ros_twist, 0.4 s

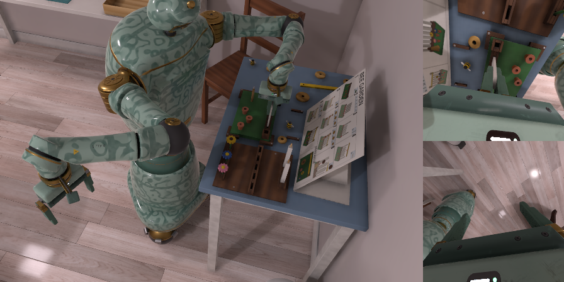R 242 -565 227, 0 0 -100, 0 -100 0, 110. L 437 167 110, 0 0 -100, -93 -37 0, 5. Base. Camera 799 -743 1038, -37 54 -76, 80 59 3

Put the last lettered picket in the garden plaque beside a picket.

right_twist: {linear: {x: 0.000, y: 0.000, z: 0.000}, angular: {x: 0.00, y: 0.00, z: 0.00}}
right_gripper: {position: 0.110}
left_twist: {linear: {x: 0.000, y: 0.000, z: -0.023}, angular: {x: 0.00, y: 0.00, z: 0.00}}
left_gripper: {position: 0.000}
cmd_vel: {linear: {x: 0.000, y: 0.000}, angular: {z: 0.000}}
